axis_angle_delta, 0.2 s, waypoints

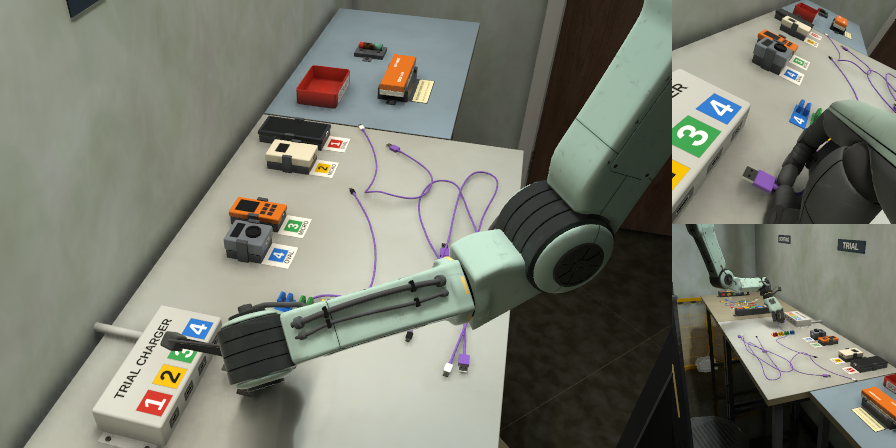R 575 5 867, 21 -7 -97, -27 -96 1, 0, tips 22 46 129, 26 63 131, 8 54 76, -13 52 68. Base. Camera 458 606 1620, 0 -78 -62, -100 -1 1

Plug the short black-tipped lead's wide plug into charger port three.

position: 1.2 0.0 0.0; rotation: 0.30 0.62 -0.72 4.8; thumb: 0.1 0.9 -0.5; index: 0.1 -0.8 -0.5; middle: 0.0 0.0 0.0; ring: 0.0 0.0 0.0
base: 0.0 0.0 0.0
